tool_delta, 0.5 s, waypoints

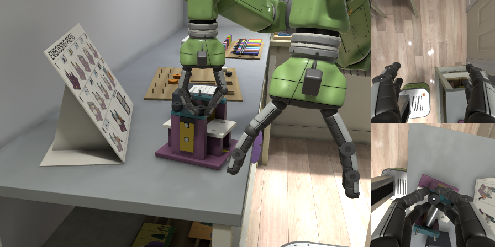R 34 292 844, 0 100 0, -100 0 2, 9, tips 18 -13 147, 18 12 147, -18 12 147, -18 -13 147. L 140 260 487, -13 97 -21, -96 -7 28, 126, tips 18 74 147, 18 -74 147, -18 -74 147, -18 74 147. Base. Camera 1229, 0 36 93, 100 0 0

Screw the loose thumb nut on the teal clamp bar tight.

R500500501500500410501t500500500i500500500m500500500r500500500 L500501500500499500500 B500500500
